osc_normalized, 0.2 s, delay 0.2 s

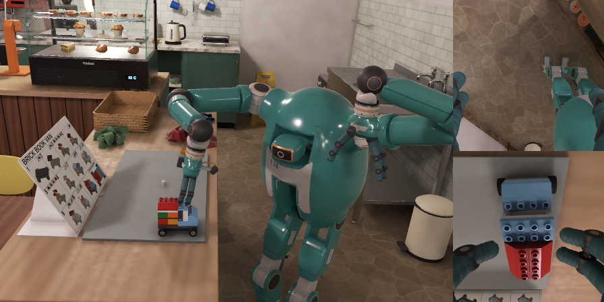R 503 -135 134, 16 -15 -98, 67 75 -1, 59, tips 0 -39 137, 12 39 138, -12 36 139. L 285 320 341, 0 0 -100, 0 -100 0, 126, tips 0 75 145, 12 -74 147, -12 -74 147. Base. Camera 1292 769 807, -68 -62 -39, -69 72 5

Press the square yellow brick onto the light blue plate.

[0.002, 0.001, 0.004, 0.000, 0.000, 0.000, 0.02, 0.000, 0.000, 0.000, 0.000, 0.000, 0.000, 0.000, 0.007, 0.000, 0.000, 0.000, 0.000, 0.000, 0.000, 0.000, -1.00, 0.000, 0.000, 0.000, 0.000, 0.000, 0.000, 0.000, 0.000, 0.000, 0.000, 0.000, 0.000]
